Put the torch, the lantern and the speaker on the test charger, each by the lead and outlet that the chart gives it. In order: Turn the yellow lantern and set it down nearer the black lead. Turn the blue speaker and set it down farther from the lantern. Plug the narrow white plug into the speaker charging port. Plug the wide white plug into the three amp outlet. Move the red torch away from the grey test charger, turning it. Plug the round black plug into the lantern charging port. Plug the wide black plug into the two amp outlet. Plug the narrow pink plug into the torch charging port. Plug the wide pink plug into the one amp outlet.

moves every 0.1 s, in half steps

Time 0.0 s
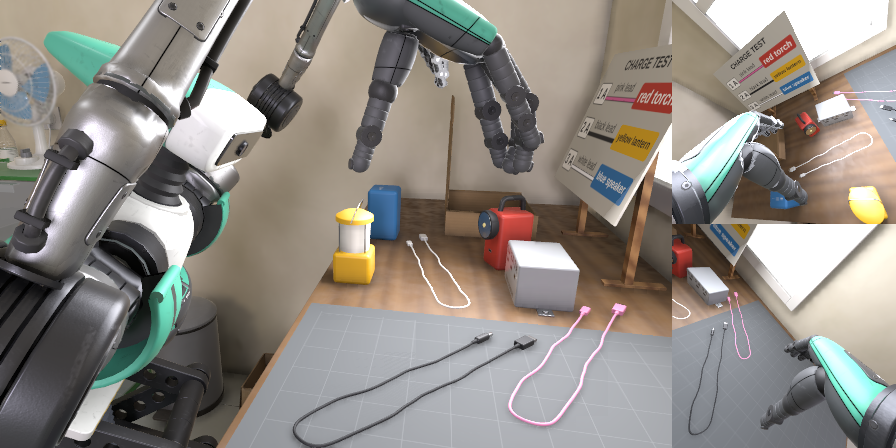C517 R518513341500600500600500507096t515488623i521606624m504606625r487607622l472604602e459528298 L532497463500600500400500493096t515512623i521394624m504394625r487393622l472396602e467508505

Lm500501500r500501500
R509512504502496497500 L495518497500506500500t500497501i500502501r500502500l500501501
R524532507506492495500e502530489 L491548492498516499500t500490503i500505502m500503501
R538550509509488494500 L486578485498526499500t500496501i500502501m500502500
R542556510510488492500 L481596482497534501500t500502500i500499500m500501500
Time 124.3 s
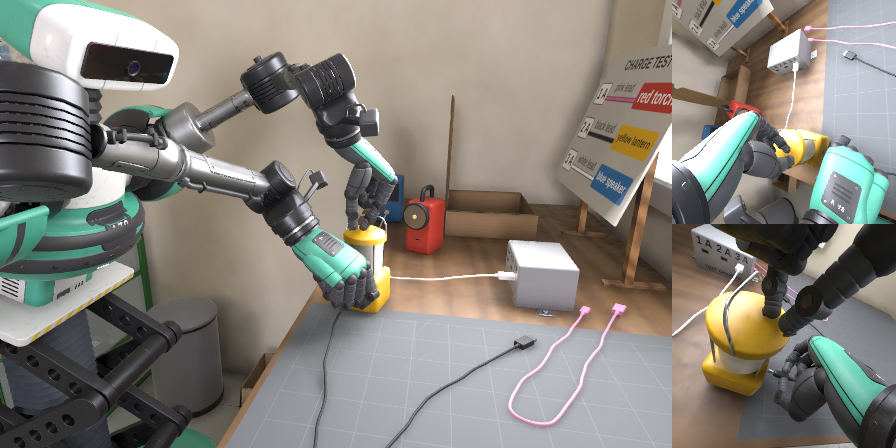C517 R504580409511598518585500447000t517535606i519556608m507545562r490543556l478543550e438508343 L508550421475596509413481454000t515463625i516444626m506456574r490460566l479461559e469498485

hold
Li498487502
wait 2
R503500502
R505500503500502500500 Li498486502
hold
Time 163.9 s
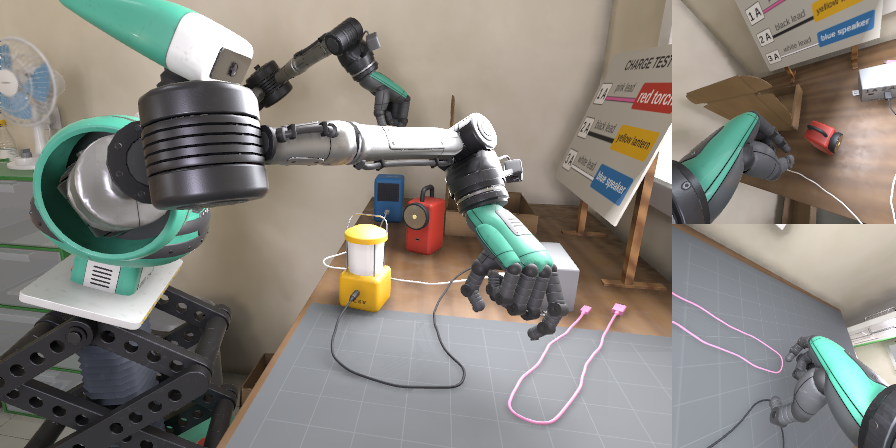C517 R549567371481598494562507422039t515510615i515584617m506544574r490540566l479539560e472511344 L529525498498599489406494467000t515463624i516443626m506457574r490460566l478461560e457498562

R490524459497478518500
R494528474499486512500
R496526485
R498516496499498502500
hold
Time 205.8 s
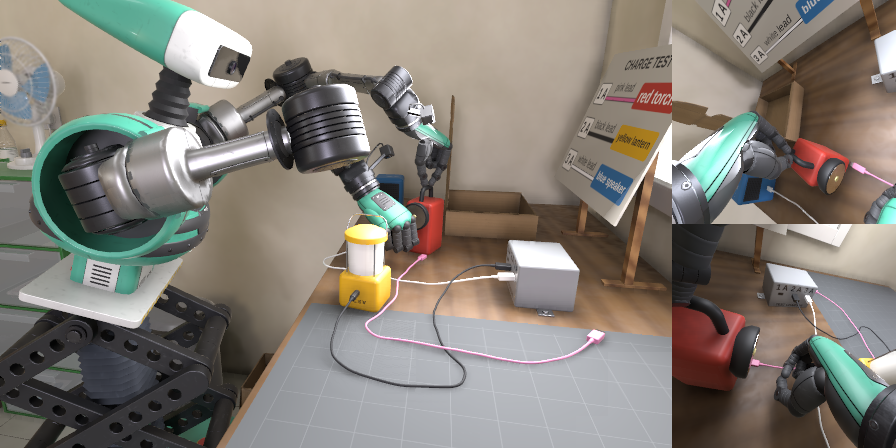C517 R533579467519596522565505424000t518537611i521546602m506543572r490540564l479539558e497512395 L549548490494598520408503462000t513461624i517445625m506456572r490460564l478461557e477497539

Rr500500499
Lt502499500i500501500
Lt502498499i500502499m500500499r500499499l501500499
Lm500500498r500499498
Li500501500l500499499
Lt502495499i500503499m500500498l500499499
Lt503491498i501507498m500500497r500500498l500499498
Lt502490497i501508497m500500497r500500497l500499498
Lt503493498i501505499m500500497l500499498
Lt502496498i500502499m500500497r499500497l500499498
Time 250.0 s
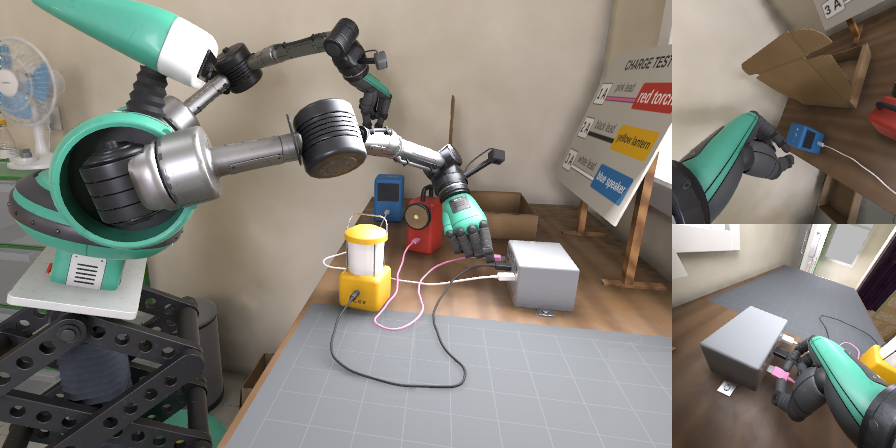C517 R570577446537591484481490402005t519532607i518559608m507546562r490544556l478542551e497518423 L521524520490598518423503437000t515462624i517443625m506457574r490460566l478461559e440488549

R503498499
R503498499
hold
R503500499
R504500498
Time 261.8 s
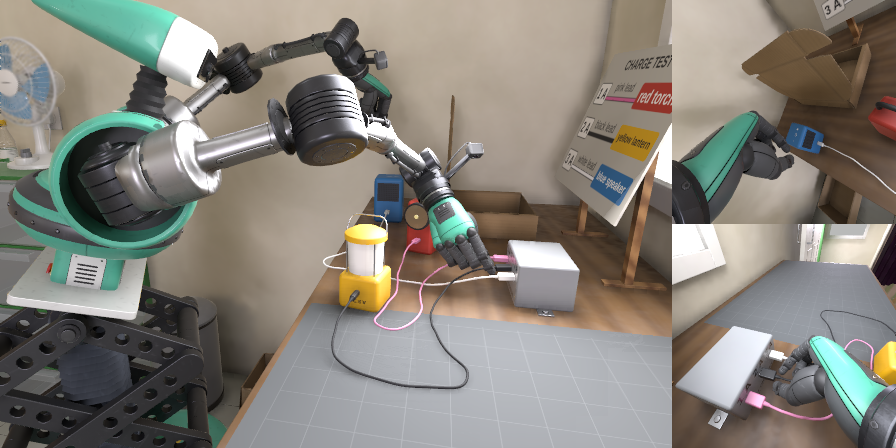C517 R566575436558581489479502402003t515534625i515560626m507544575r490540566l479539560e497510403 L520524520490598518423504437000t515462624i517443625m506457574r490460566l478461559e440488549

Rt500506500i501495500
Rt500506500i501493500
Rt500505500i501493500
Ri500497499
R501498498t501514495i502486495m500500498r500500499l500500499
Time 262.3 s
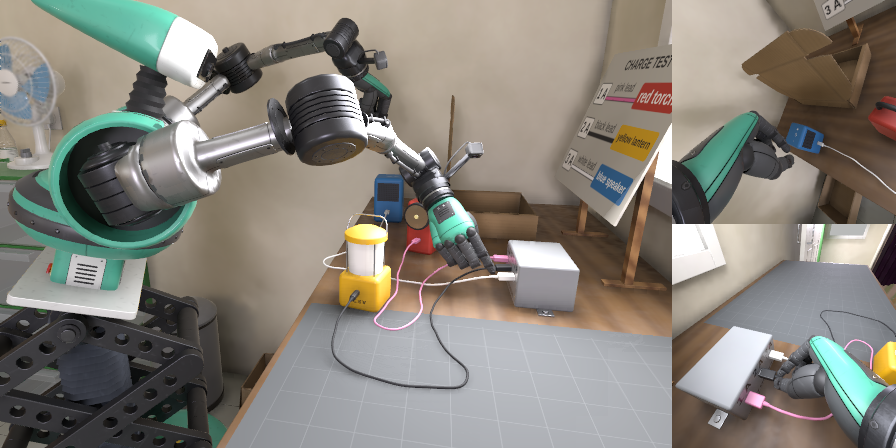C517 R566575436558581489479502402000t515539625i516556626m507544575r490540566l479539560e497510403 L520524520490598518423504437000t515462624i517443625m506457574r490460566l478461559e440488549

R504498498t502524490i504476490m500500497r500500497l500500497
R506498499t503531485i506469484m500500497l501500497
R508498498m500500497r500500497
R511498498m500500497r500500497l501501498
R511500498m500500497l500500498
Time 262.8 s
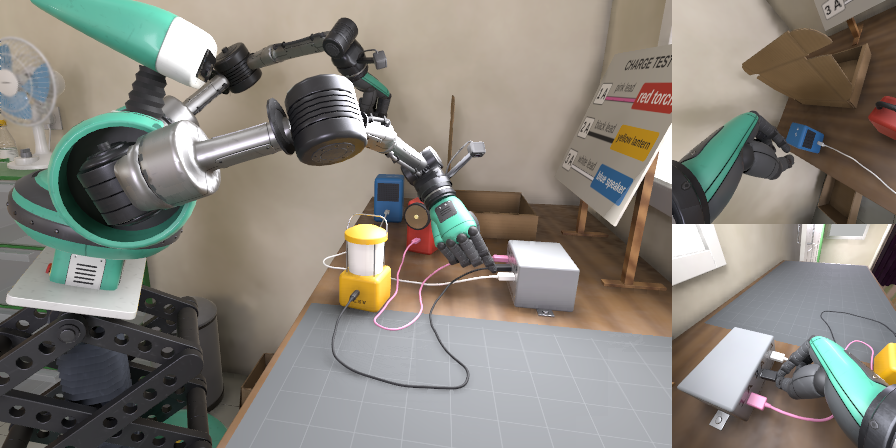C517 R566574436558581489479502402000t513542624i516554626m507544570r490540561l479540556e497510403 L520524520490598518423504437000t515462624i517443625m506457574r490460566l478461559e440488549

R513500499m500500497r500500497l500500498
R513500499m500500497l500500498
R514500497t506529486m500500497r500501497l500501498
R514502497
Rm500500497r500501498l500501498
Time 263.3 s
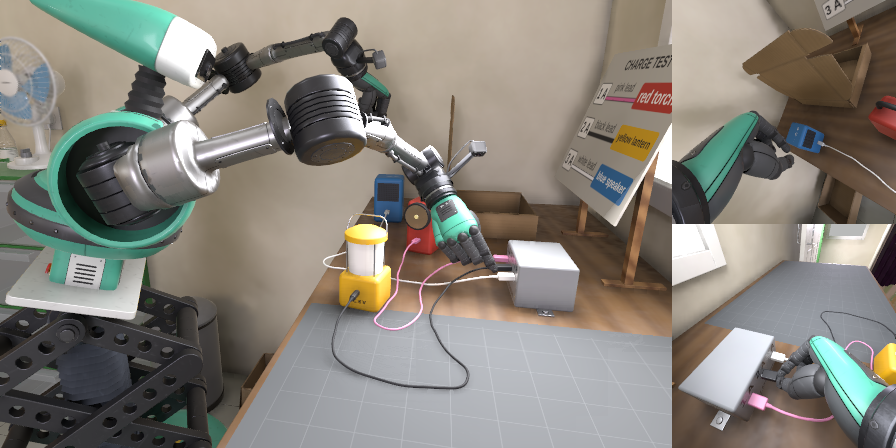C517 R567574436557581489479502402000t512542624i516555626m507544565r490541558l479540553e497510404 L520524520490598518423504437000t515462624i517443625m506457574r490460566l478461559e440488549

hold
hold
R514500500501506498500m500501499r499501499l500501499
R515500503501512498500
R517500504498514499500
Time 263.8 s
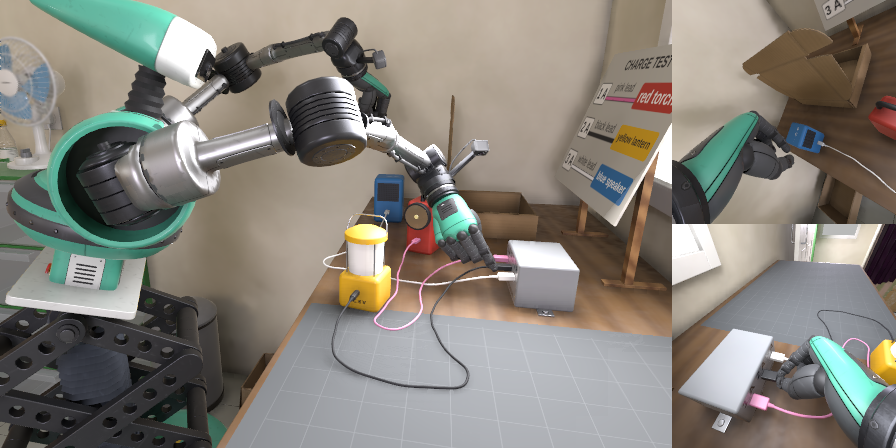C517 R567574436556581486473502404000t512542624i516555626m507545563r490542556l478542551e497511406 L520524520490598518423504437000t515462624i517443625m506457574r490460566l478461559e440488549

R515500503498512499500
R515498503499510497500
hold
R513500499501502498500
hold
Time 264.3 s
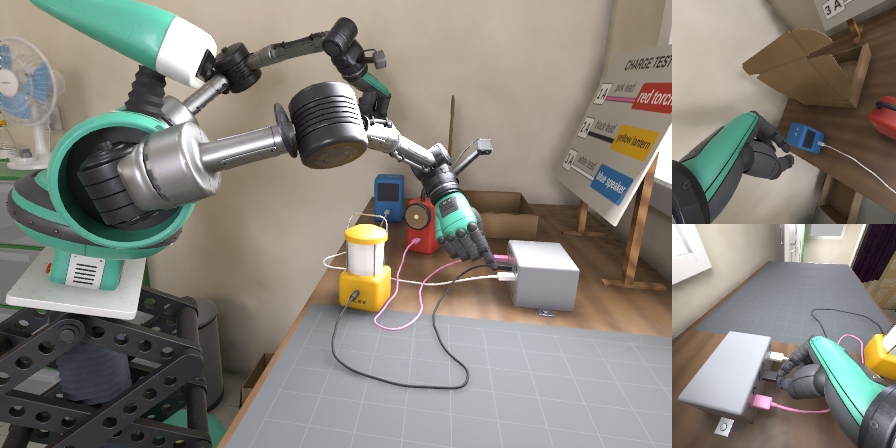C517 R567573437555581482467502406000t512542624i516555626m507545563r490542556l478542551e498513409 L520524520490598518423504437000t515462624i517443625m506457574r490460566l478461559e440488549

hold
R507502497
R501504498i506470485r500501500
R497504498t505519491i504478490m500500502r500500501l500499501
R496504499t504503498i501494497m500499504r500499503l501499502
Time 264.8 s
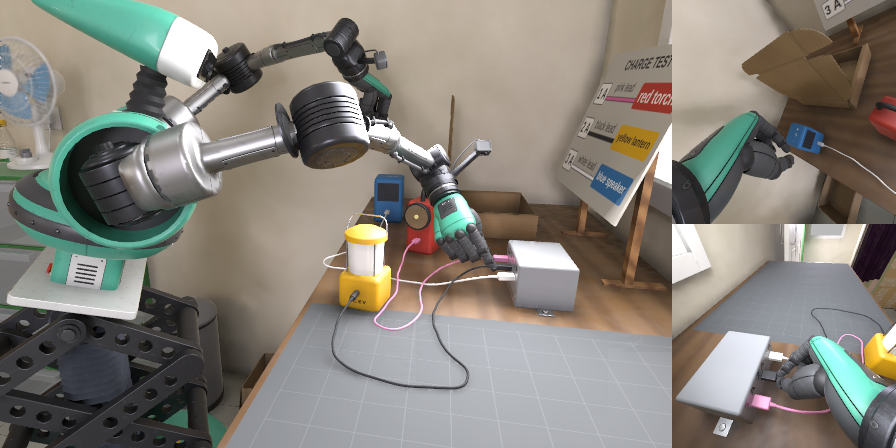C517 R567574437556581482467502406000t512542624i516555626m507545563r490542556l478542551e498512409 L520524520490598518423504437000t515462624i517443625m506457574r490460566l478461559e440488549

R494498498t503492500i499505499m500497509r500498508l501498507
R494492498t502491500i498508499m500498508r500499505l501499505
R492484497500498500500t502492500i499508500m500498504
R492480494t500496500i499504500m499500502r500500502l500500502
R491480484500498500500t500499500m499501502
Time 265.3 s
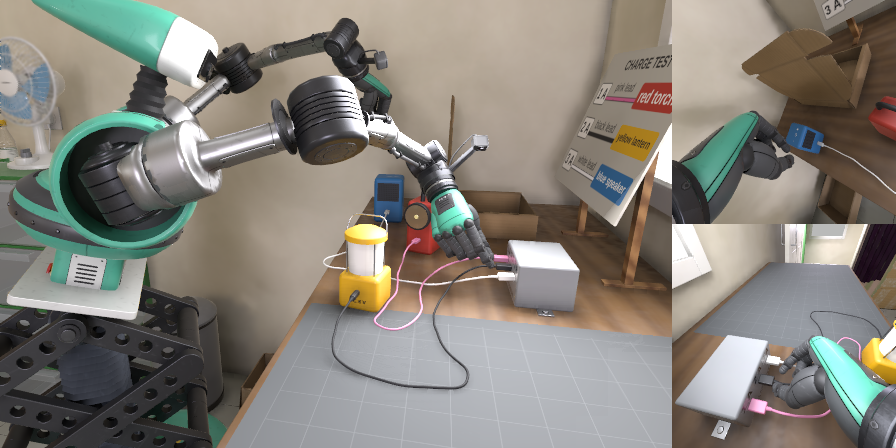C517 R565571436556581483468502405006t515531624i515562625m506542573r490540564l479540558e497510406 L521524520490598518423503437000t515462624i517443625m506457574r490460566l478461559e440488549

R491486474500498500500t500501500i500499500m500501501r500500502
R492494465500498500500m500501501r500500502l500500501
R492502463500496500500
R493508468
R496510478l501499501
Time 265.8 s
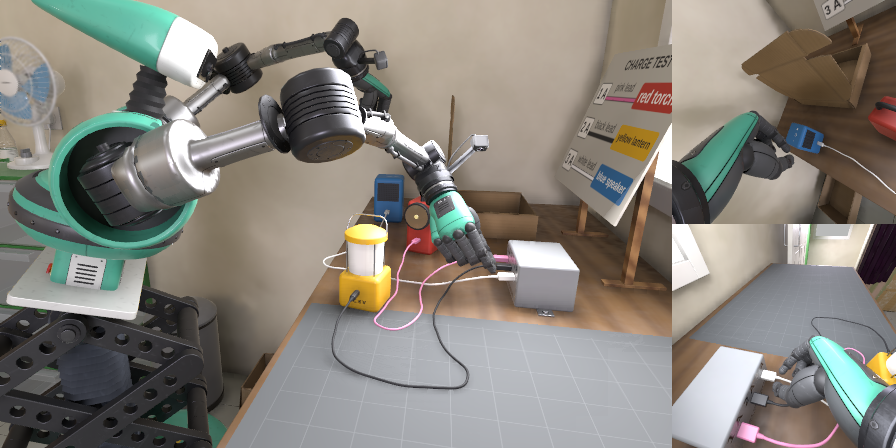C517 R563571428557581485471502404005t515532624i515561625m506543574r490540566l478540559e495508398 L520524520490598518423503437000t515462624i517443625m506457574r490460566l478461559e440488549

R498508489
hold
hold
hold
R501506498500502500500
R501512498500504500500
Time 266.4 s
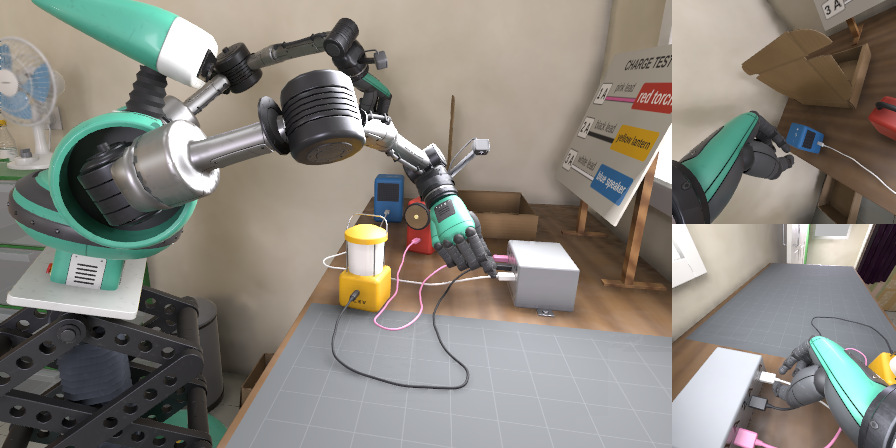C517 R563572427557581484470502405005t515532624i515561625m506543574r490540566l479539560e496509397 L520524520490598518423504437000t515462624i517443625m506457574r490460566l478461559e440488549

R501514498
R500512500
hold
R500502500
hold
Rt500504500i501497500
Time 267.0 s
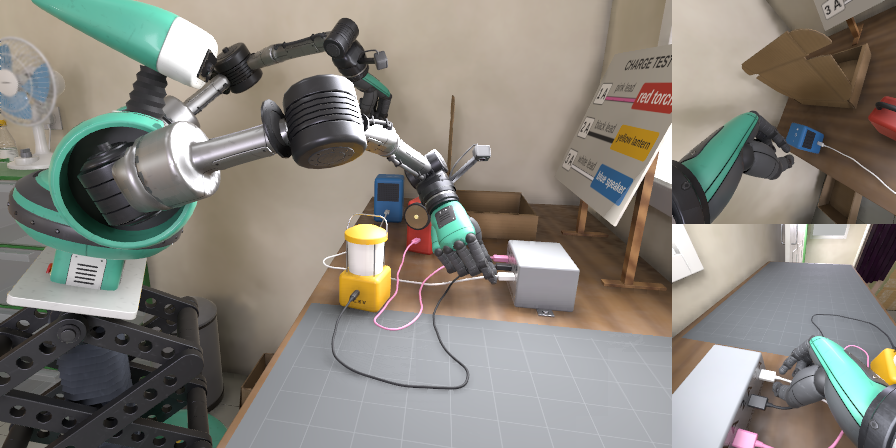C517 R564574427556581483469502405005t515532624i516561625m506543574r490540566l479539560e496510398 L520524520490598518423504437000t515462624i517443625m506457574r490460566l478461559e440488549

hold
Rt500504500i500496500
Rt500504500i500497500
Rt500504500i500497500
Rt499504500i500496500
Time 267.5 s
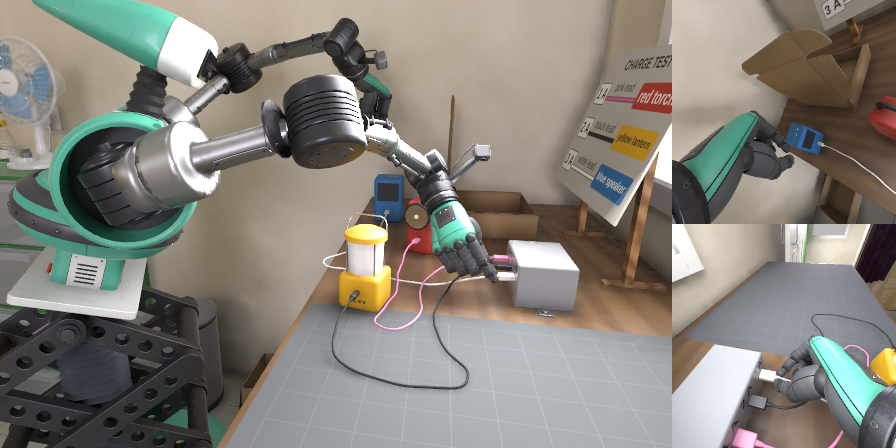C517 R564574427556581483469502405000t515538624i516556625m506543574r490540566l479539560e496510398 L520524520490598518423503437000t515462624i517443625m506457574r490460566l478461559e440488549

Rt499504500
Rt500505499i501496499l500500499
Rt502517494i503484494m500500498r500500498l500500498
Rt503527488i505474488m500500497r500500497l501500497
Rt503529486i505472486m500500497r500500497
Rm500500497r500500497l501500497
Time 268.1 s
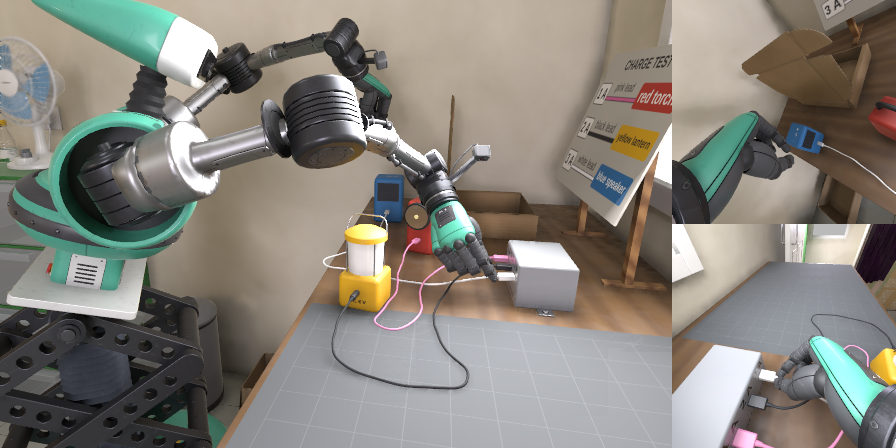C517 R564574427556581483469502405000t515541624i517553625m506543571r490540563l479539557e496510398 L520524520490598518423504437000t515462624i517443625m506457574r490460566l478461559e440488549

R504498501m500500497r500500497
Rt503522490i503482490m500500497r500500497l500500498
R507498500t506522490i504480490m500500497r500500497l500500498
R510498500500502500500i504479489m500500497l500500498
R513498499500504500500t507524489i504478488m500500497r500501497l500501498
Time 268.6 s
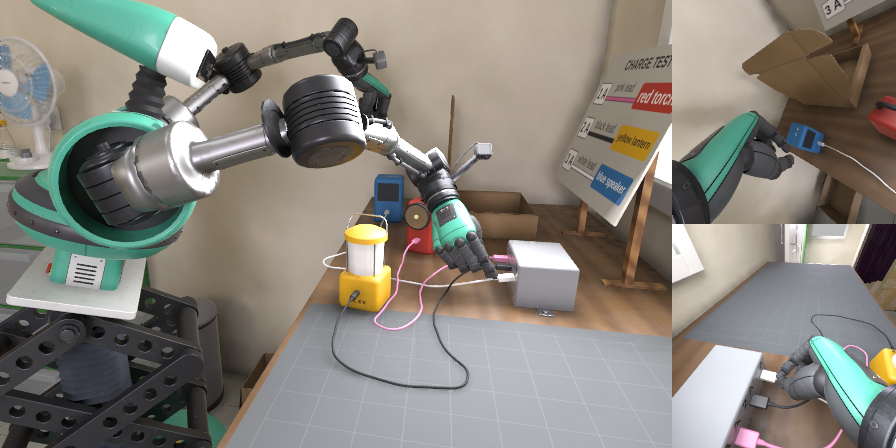C517 R564574427556581483468502405000t510545623i517550624m506544566r490540559l479539553e496510398 L520524520490598518423504437000t515462624i517443625m506457574r490460566l478461559e440488549

R514498497i505477487m500500497
R517498497m500501498l500501499
R517498497i505476487m500501498r500501499l500501499
R517500497
Rr500501499l500501499
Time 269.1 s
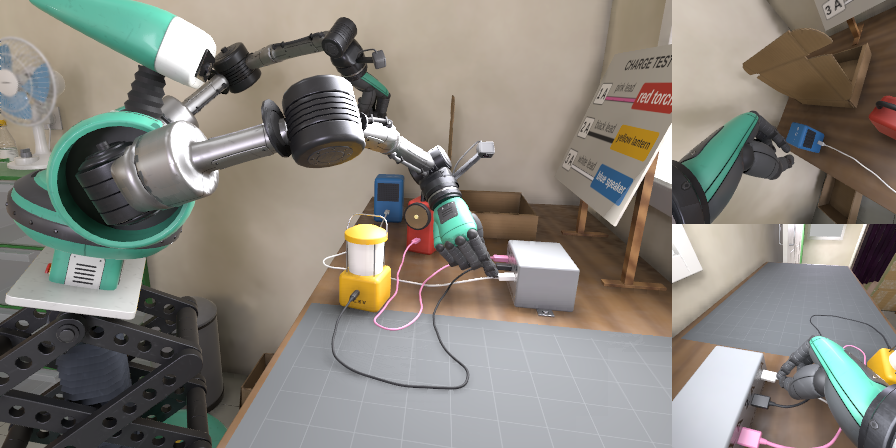C517 R564573427555582482467502406000t509546622i517551625m506545563r490542557l478541551e496511400 L520524520490598518423504437000t515462624i517443625m506457574r490460566l478461559e440488549

R518502495t508523489r499501499l500501499
Rr499501499
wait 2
R511504495r500501500
R505504496i505476487
R501506496t507515493i503483492m500500502r500499502l500499501
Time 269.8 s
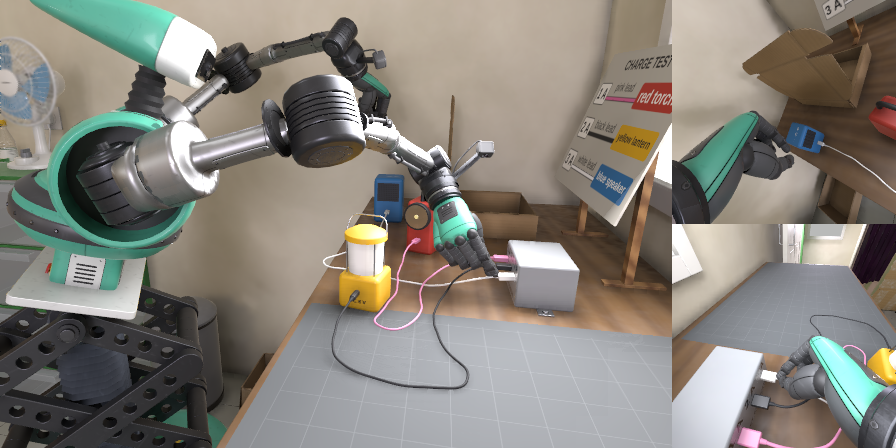C517 R564573427555581482467502406000t509546622i517551624m506545563r490543556l478542551e496511399 L520524520490598518423504437000t515462624i517443625m506457574r490460566l478461559e440488549

R497506498t506499499i500498498m500500504r500499504l501498505
R495508497499498497500t505489502i498509501m500498508r500497507l500499505
R495508497500496500500t505488502i498510501m500499509r500498507l501499507
Rt505489502i499509502m500499504r500499505
R500500500500498500500t502494501m500500502l501499503
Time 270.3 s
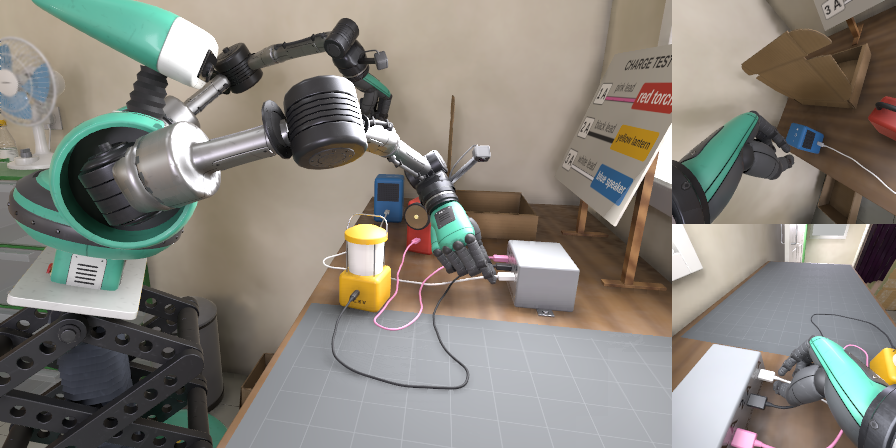C517 R563575427556581483469502405003t515533625i516559625m506543573r490540565l479539559e496511397 L521524520490598518423503437000t515462624i517443625m506457574r490460566l478461559e440488549

Rt500499500m500500502r500500501
Rt499501500
hold
R500500500500498500500t499506500i500494500
R501502498500494500500t499506500
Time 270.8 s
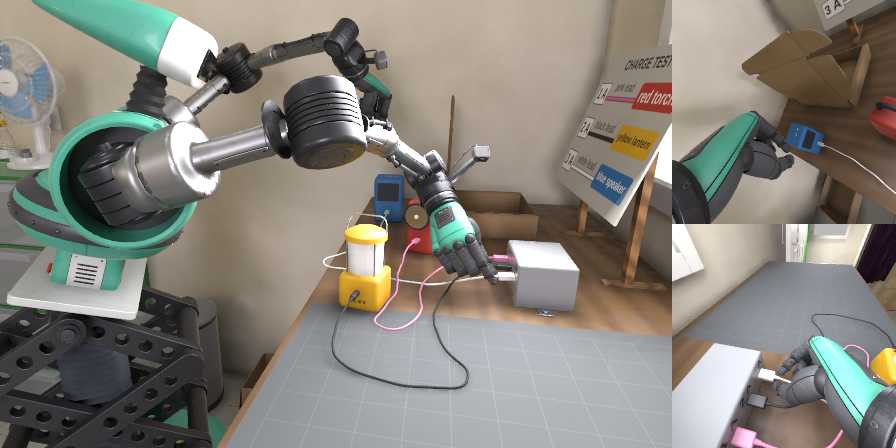C517 R564575427556581484470502405001t515535625i516558626m506543575r490540566l479539560e496511397 L521524520490598518423504437000t515462624i517443625m506457574r490460566l478461559e440488549

R501502498500494500500t500506499i501493499
Rt500506499i501494499
Rt500505500
R501500498t501506498i501493498m500500499
R507500497t502518493i503481492m500500497r500501498l500500498
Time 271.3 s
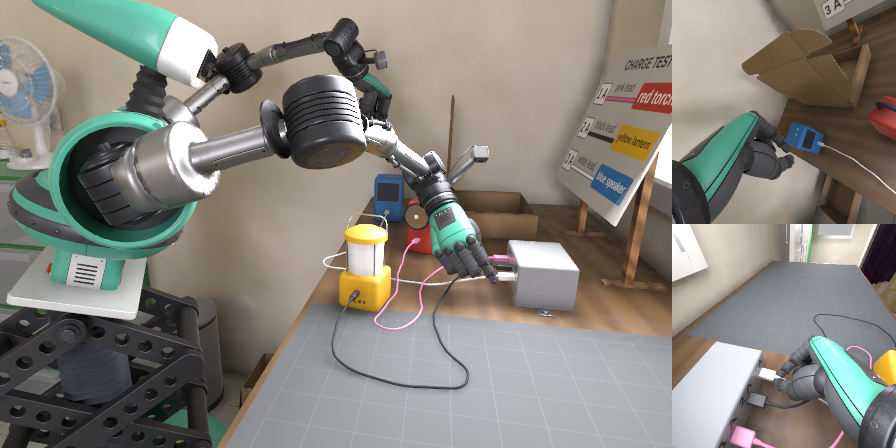C517 R564575427557581485472502404000t515539625i517554626m506543574r490540566l479539560e496510397 L520524520490598518423504437000t515462624i517443625m506457574r490460566l478461559e440488549

Rt504528487i506471486r500500497
R509498497t504529486i504469484m500500497r500500497l501500497
R516498499501502498500t504528487i502471485m500500497r500500497
Rm500500497r500500497l501501497
R510496500m500500497r500500497
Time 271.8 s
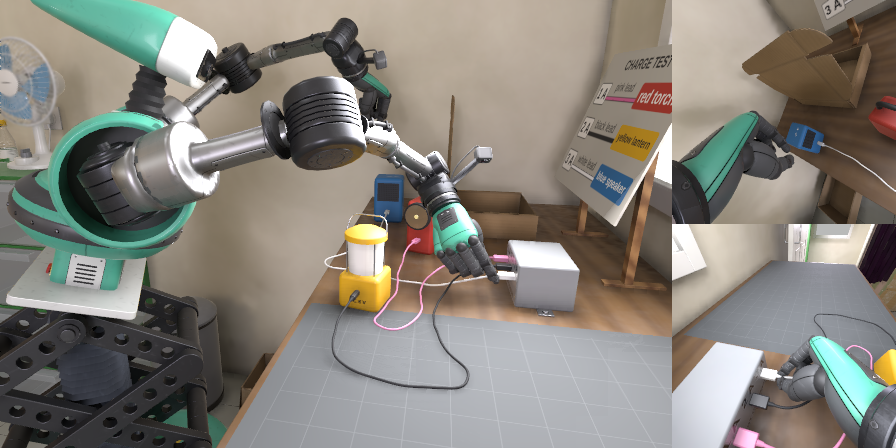C517 R565575426556581485471502404000t512542623i516552626m506543569r490540561l479540555e496511397 L520524520490598518423504437000t515462624i517443625m506457574r490460566l478461559e440488549

R513494499498502499500m500500497r500500497l500500498
R513494499m500500497r500501497l500500498
R513494499499504497500m500500497l500500498
Rm500500497r500501498l500501498
R511496498m500501498r500501499
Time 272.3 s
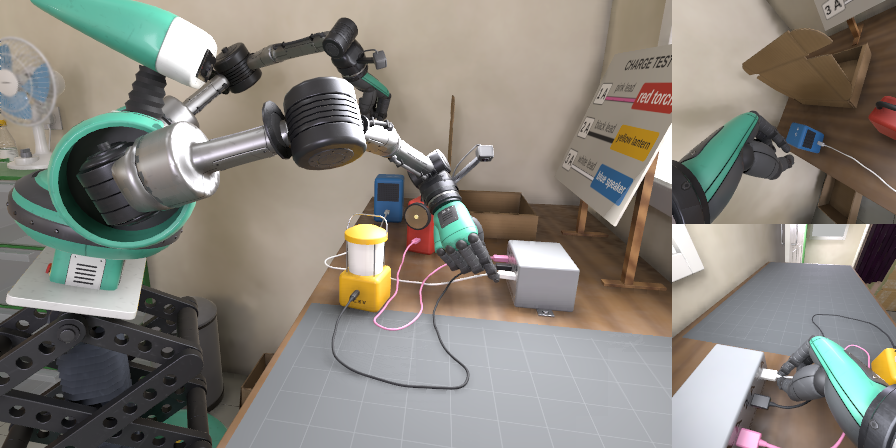C517 R565575427556581483468502405000t512543623i516553626m506544564r490541557l479540552e496511399 L520524520490598518423504437000t515462624i517443625m506457574r490460566l478461559e440488549

Rr500501499l500501499
R511498498501498498500m500501499r500501499l500501499
Rr499501499
Rr499501499
hold
Rr500501500
R514500497
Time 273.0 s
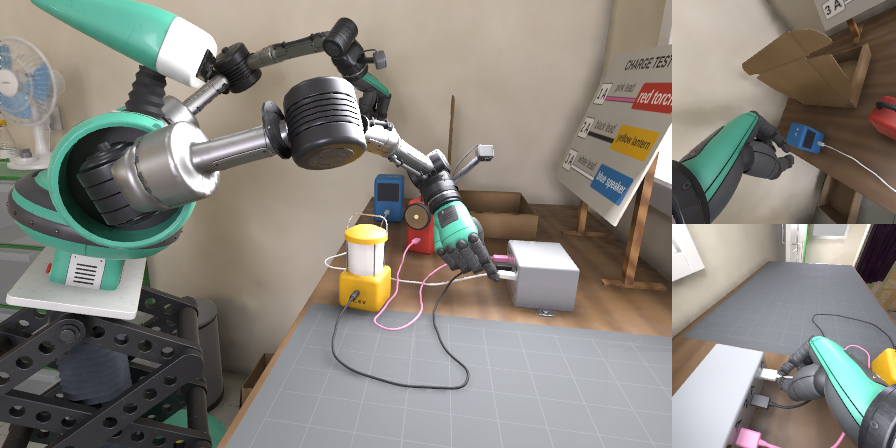C517 R565575427556581483469502405000t512543623i516553626m506545563r490543556l478541551e496511398 L520524520490598518423504437000t515462624i517443625m506457574r490460566l478461559e440488549

R509502497
R507502497t507525488i506471485
R501500498t505516493i504480491m500500502r500499502l500499501
R498500499t504500499i501498498m500498507r500499504l501498506
R496498499t503488501i499510500m500499507r500497507l501498505
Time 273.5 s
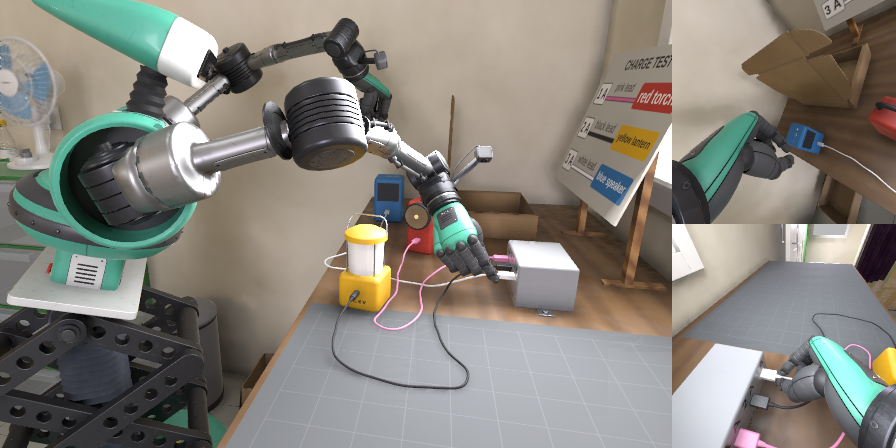C517 R564575427556581484469502405000t513541623i517553625m506543568r490542559l478540554e496511398 L521524520490598518423503437000t515462624i517443625m506457574r490460566l478461559e440488549

R494498501t504487501i499513500m500500506r500498507
R494492501t502487501i498514500m500500502l500500502
R494488501t500495501i499506500m500500502
R494478501i500501500m500500502r500500502l500500502
R492470502t500502500i500498500m500500502
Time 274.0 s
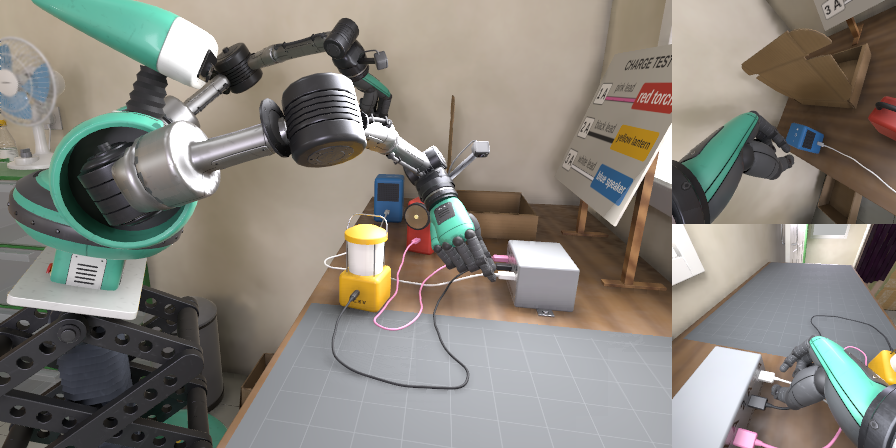C517 R563572427557581484469502405011t515528625i515566625m506543573r490540566l478539558e496510397 L521524520490598518423503437000t515462624i517443625m506457574r490460566l478461559e440488549

R489462502m500500502l501500502
R486460503
R492472502
hold
R500498500
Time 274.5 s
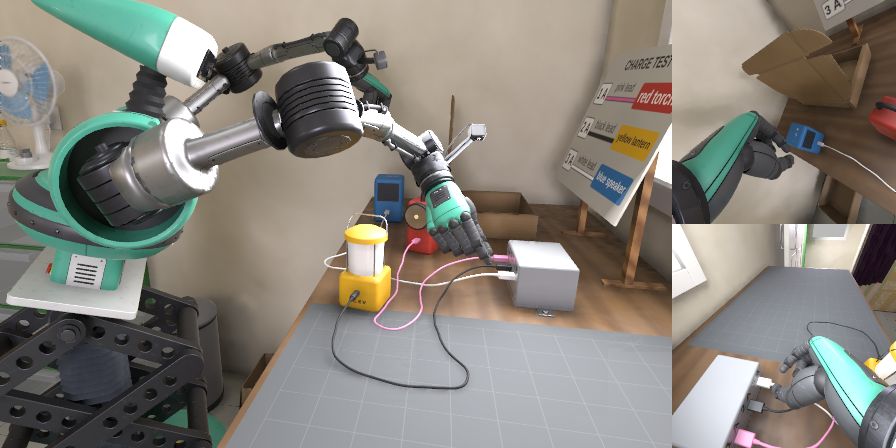C517 R561566427556581484469502405009t515529624i515564625m507543574r490540566l479539559e494507395 L520524520490598518423504437000t515462624i517443625m506457574r490460566l478461559e440488549

hold
hold
R499466502500502500500t500494500i500506500 Lt500507500i499494500
R498434503t500488500i500512500 L498498503t500512500i499488500
R494408505502500501500t500486500i500514500e482460497 L498496511498500499500t500516500i499484500
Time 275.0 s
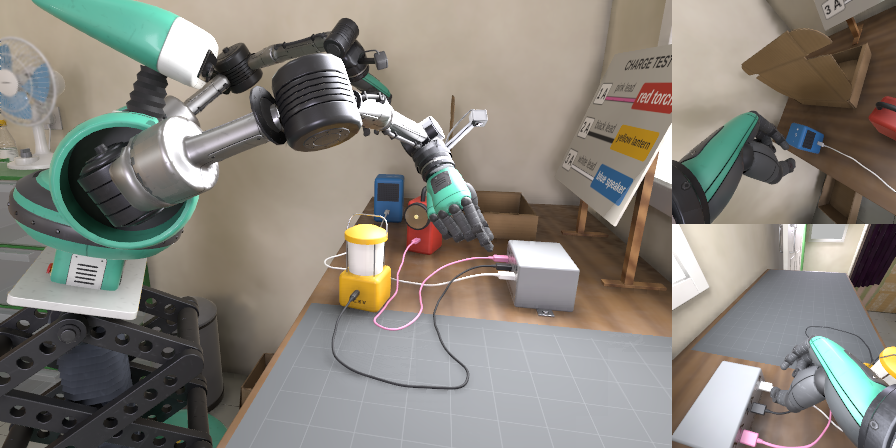C517 R561558428556581483469502405022t515521625i515573625m507543574r490540566l479539559e494504395 L520524520490598518423503437010t515471624i516435625m506457574r490460566l478461559e440488549

R487406505502494501500e477454491 L500494517497500501500t500518500i499483500
R466412501504490498500 L499494519497500501500
R444428493508486496500 L499494516497500501500t500507500
R436438490505492496500 L498496511
R443444495500500500500 L500496507
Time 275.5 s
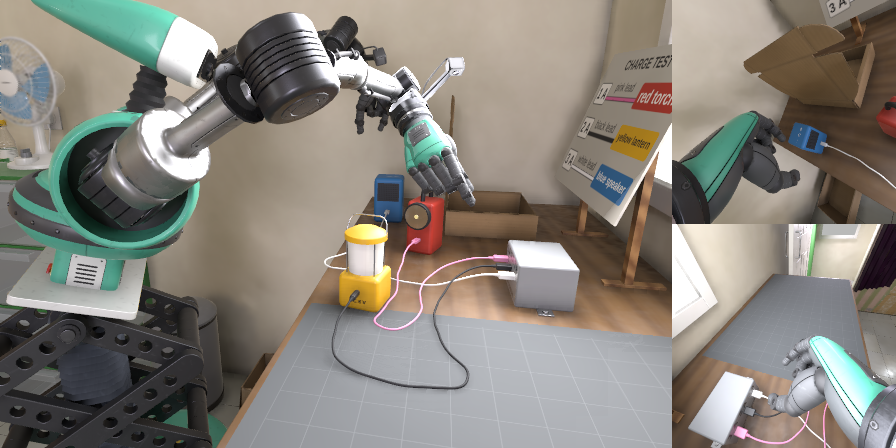C517 R550538427559580491476507403032t515514624i515579625m506543574r490540566l479539559e486495387 L520523524490598516422502437032t515486624i515421625m506457574r490460566l478461559e438489551

R460458499e483476496
R476472500498504503500e483474503
R488486499499504502500
hold
R498500499
hold
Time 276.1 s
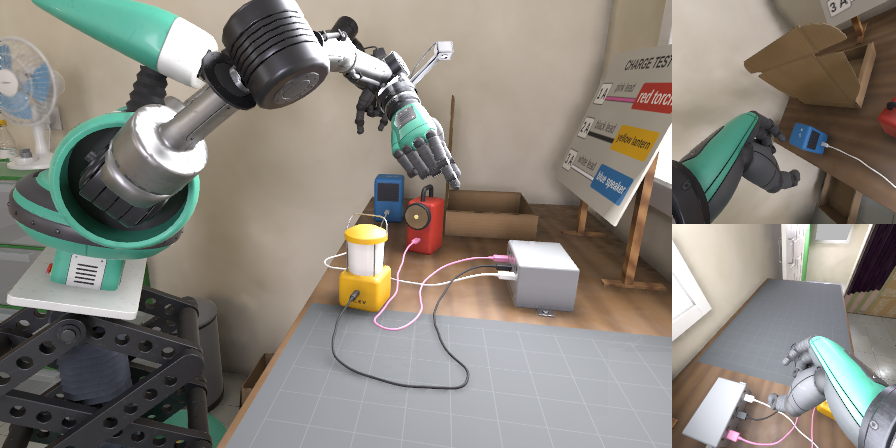C517 R546533427558581489473505404032t515514624i515579625m506543574r490540566l479539559e483490386 L521523525490598516422502437032t515486624i515421625m506457574r490460566l478461559e438489551

hold
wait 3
L497500501
hold
L499498502
hold
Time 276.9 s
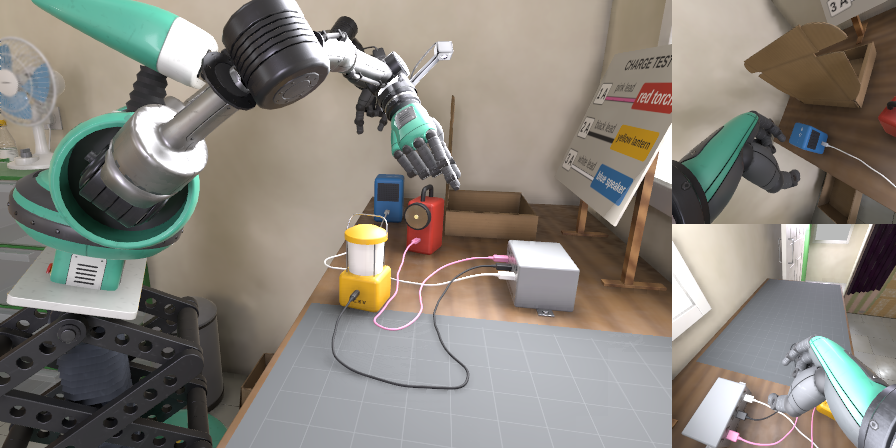C517 R546533427557581489473505404032t515514624i515579625m506543574r490540566l479539559e483490386 L520523525490598516423502437032t515486624i515421625m506457574r490460566l478461559e438489552

hold
hold
hold
hold
hold
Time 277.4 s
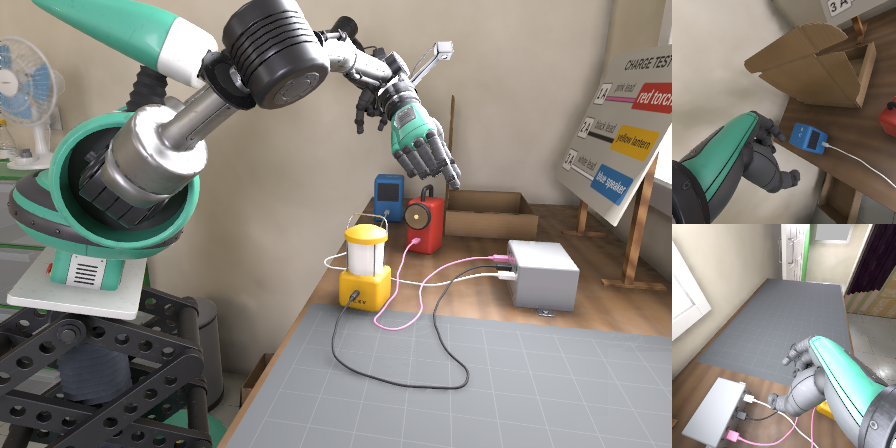C517 R546533427557581489473505404032t515514624i515579625m506543574r490540566l479539559e483490386 L520523525490598516423502437032t515486624i515421625m506457574r490460566l478461559e438489552

hold
hold
hold
hold
hold
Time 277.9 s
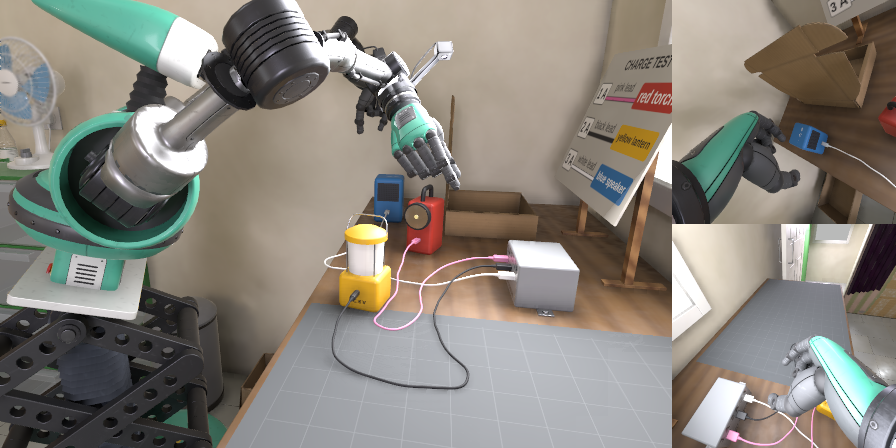C517 R546533427557581489473505404032t515514624i515579625m506543574r490540566l479539559e483490386 L520523525490598516422502437032t515486624i515421625m506457574r490460566l478461559e438489552

done
